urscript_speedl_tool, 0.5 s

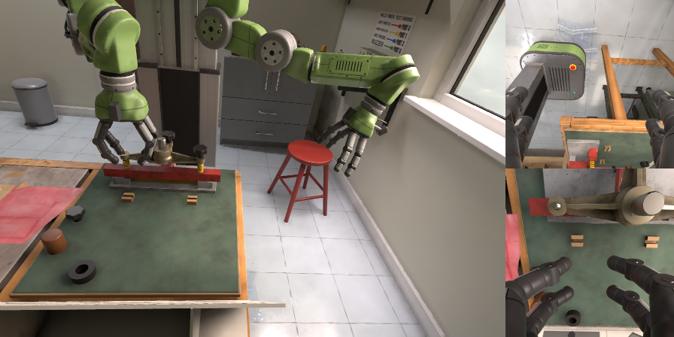R -236 329 505, -1 100 0, 99 1 12, 37, tips 19 -26 146, 18 26 146, -18 27 146, -18 -27 146. L 274 356 649, -38 93 -4, 11 0 -99, 126, tips 18 74 147, 18 -74 147, -18 -74 147, -18 74 147. Base. Camera 487, 6 55 83, 99 -12 0

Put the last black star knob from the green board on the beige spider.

speedl(in_tool([-0.068, -0.167, 0.081, -0.02, -0.01, -1.60]), a=5) # right
rq_move(176) # right
set_thumb([0.000, 0.000, 0.000]) # right
set_index([0.000, 0.000, 0.000]) # right
set_middle([0.000, 0.000, 0.000]) # right
set_ring([0.000, -0.002, 0.000]) # right
speedl(in_tool([0.000, 0.000, 0.000, 0.00, 0.00, 0.00]), a=5) # left
rq_move(0) # left
set_thumb([0.000, 0.000, 0.000]) # left
set_index([0.000, 0.000, 0.000]) # left
set_middle([0.000, 0.000, 0.000]) # left
set_ring([0.000, 0.000, 0.000]) # left
set_base([0.000, 0.000, 0.000])
